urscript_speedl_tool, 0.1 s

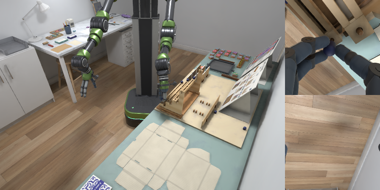R -388 778 1064, -5 98 -18, -32 -19 -93, 126, tips 0 -75 146, 12 74 147, -12 74 147. L 115 805 988, -1 100 6, 16 6 -98, 7, tips 0 11 145, 12 -13 146, -12 -13 147. Base. Camera 914, -2 61 79, 100 3 0

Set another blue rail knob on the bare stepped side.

speedl(in_tool([0.000, 0.000, 0.000, 0.00, 0.00, 0.00]), a=5) # right
rq_move(0) # right
set_thumb([0.000, 0.000, 0.000]) # right
set_index([0.000, 0.000, 0.000]) # right
set_middle([0.000, 0.000, 0.000]) # right
speedl(in_tool([0.000, 0.000, 0.000, 0.00, 0.00, 0.00]), a=5) # left
rq_move(255) # left
set_thumb([0.000, 0.000, 0.000]) # left
set_index([0.000, 0.000, 0.000]) # left
set_middle([0.000, 0.000, 0.000]) # left
set_base([0.000, 0.000, 0.00])
